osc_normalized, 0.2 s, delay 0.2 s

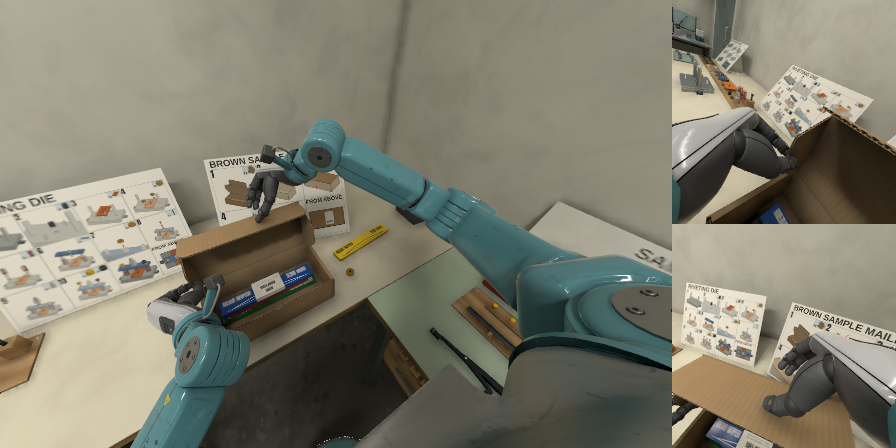R 569 -92 259, -3 58 -81, 100 0 -4, 45, tips 15 17 124, 21 77 126, 4 77 126. L 517 80 158, 83 -30 -47, -34 -94 0, 0, tips 16 -39 124, 17 -52 126, 6 -43 73. Base. Head -31 42. Camera 140 -43 569, 64 -38 -67, -51 -86 0

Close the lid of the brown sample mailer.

[-0.012, 0.000, -0.067, 0.002, 0.033, 0.001, 0.05, 0.000, 0.000, 0.000, 0.000, 0.000, 0.000, 0.000, 0.000, 0.000, -0.005, 0.002, 0.002, 0.000, 0.000, 0.000, 1.00, 0.000, 0.000, 0.000, 0.000, 0.000, 0.000, 0.000, 0.000, -0.006, 0.000, 0.000, 0.000, 0.000, 0.000]
